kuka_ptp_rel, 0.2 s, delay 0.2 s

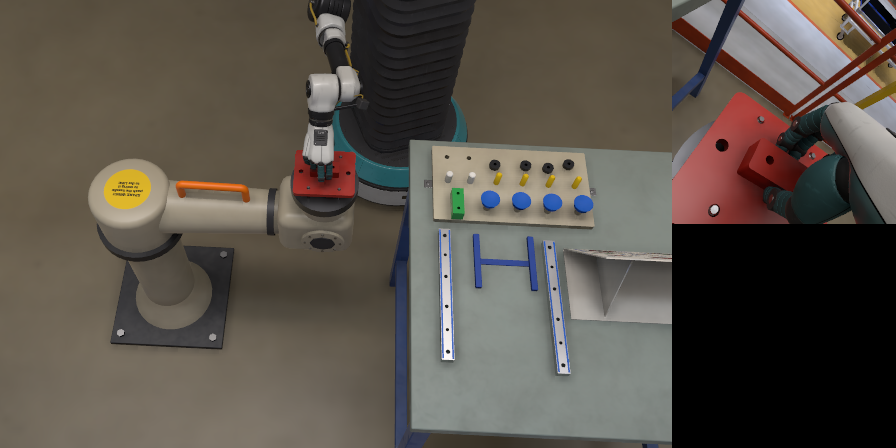R joints 24 28 76 17 -65 14, 553 -475 924, 0 0 -100, 94 -34 0, 25, tips 15 27 124, 24 68 125, 6 68 125, -10 43 56, -22 42 50. Torso joints 440. Base. Camera 1522 -796 2524, -44 16 -88, 31 95 2

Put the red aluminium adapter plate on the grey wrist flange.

PTP_REL {A1 -0.06, A2 -0.17, A3 -0.30, A4 -0.14, A5 0.36, A6 -0.04}
GRIP(10.3)
